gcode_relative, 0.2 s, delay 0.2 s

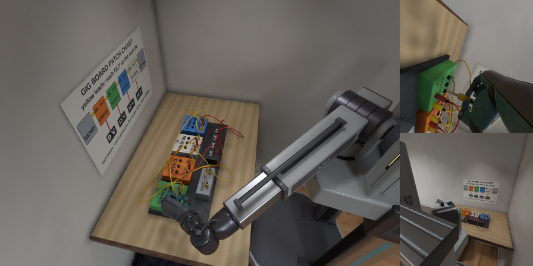R 560 327 141, 28 -90 -34, 95 31 -1, 0, tips 17 36 104, 19 59 104, 7 32 69, -8 28 64, -17 31 56. Base. Camera 322 685 902, 25 -64 -72, -94 -35 -1

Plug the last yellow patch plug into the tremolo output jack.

G4 P0
